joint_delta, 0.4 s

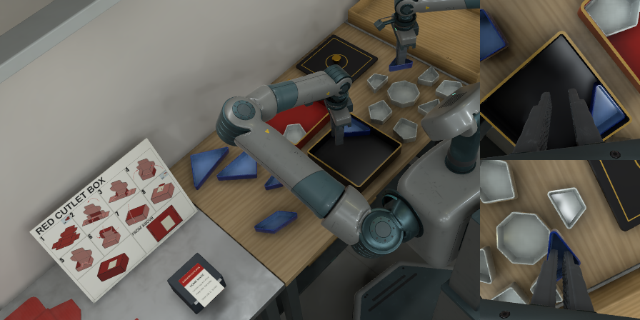R joints 108 56 -105 106 -81 87 -12, 581 -347 980, 0 0 -100, 87 -49 0, 9. L joints 114 18 -108 118 -74 71 -19, 475 19 980, 1 0 -100, 93 -38 1, 26. Torso joints 663. Base. Camera -387 722 2419, 55 -23 -80, -56 -81 -15

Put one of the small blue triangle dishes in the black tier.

R500472517622508485260504 L540654451675468487668500 B500500500
